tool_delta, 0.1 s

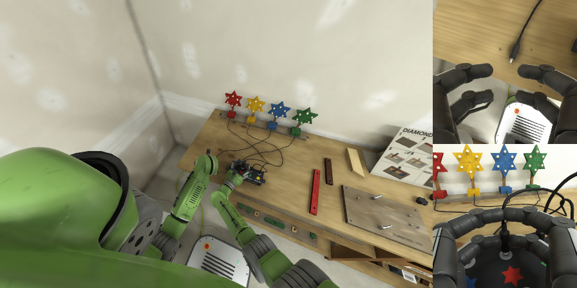R 164 724 436, 59 -3 80, 81 0 -59, 0, tips 18 -7 131, 18 5 131, -18 10 129, -18 -11 129. L -60 726 399, -9 90 43, 99 14 -9, 26, tips 18 21 131, 18 -21 131, -18 -22 131, -18 21 131. Base. Camera 804, 0 78 62, 100 0 0

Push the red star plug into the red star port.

R494500499500500500500t500517486i500473477m500475483r500525483 L500500500t500501500i500500500m500500501r500500500 B500500500
